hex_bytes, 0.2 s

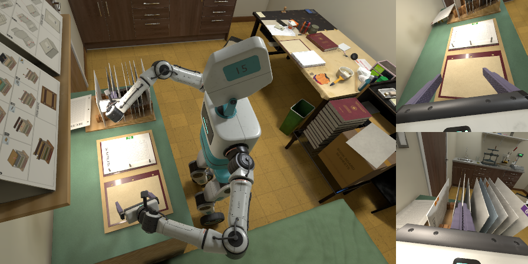R -363 899 876, -29 40 87, 95 0 31, 2. L -185 1029 344, -44 71 55, 86 16 48, 128. Base. Camera 1151, 9 80 59, 99 -12 0

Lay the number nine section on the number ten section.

9867FD75D8028B3807FD5800800800800800800000800800800
